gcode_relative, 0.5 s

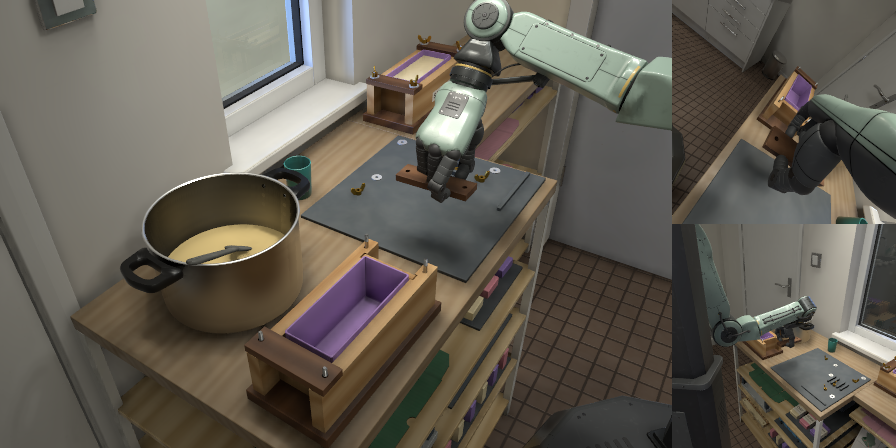R 405 -269 144, 1 -4 -100, 76 64 -1, 21, tips 22 29 129, 23 83 130, 8 54 76, -14 51 67. Base. Camera 757 498 703, -17 -78 -60, -97 24 -4

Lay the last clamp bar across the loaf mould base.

G91 G1 X73.6 Y78.1 Z-0.1 A-0.8 B-1.0 C0.1 S5.6
